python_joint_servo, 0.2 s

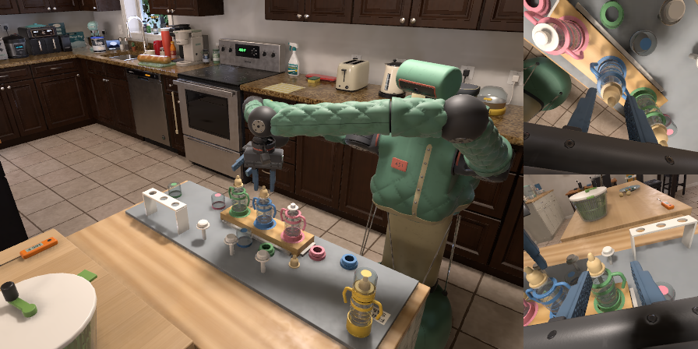R joints 125 83 -114 138 33 -58 74, 690 -398 172, 96 0 -30, 0 -100 0, 53. L joints 122 0 -107 77 -55 82 -81, 744 -257 176, 0 0 -100, 49 -87 0, 38. Torso joints 484. Base. Camera 1521 376 721, -69 -57 -45, -63 78 -1
right.servo_j([2.174, 1.443, -1.990, 2.402, 0.575, -1.009, 1.293])
right.gripper.move(0.053)
left.servo_j([2.131, -0.001, -1.871, 1.342, -0.955, 1.439, -1.417])
left.gripper.move(0.038)
torso.move(0.484)
base.move(0.000, 0.000, 0.000)

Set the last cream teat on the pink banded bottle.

right.servo_j([2.174, 1.442, -1.990, 2.402, 0.575, -1.009, 1.293])
left.servo_j([2.144, 0.022, -1.842, 1.324, -0.952, 1.482, -1.481])
left.gripper.move(0.042)
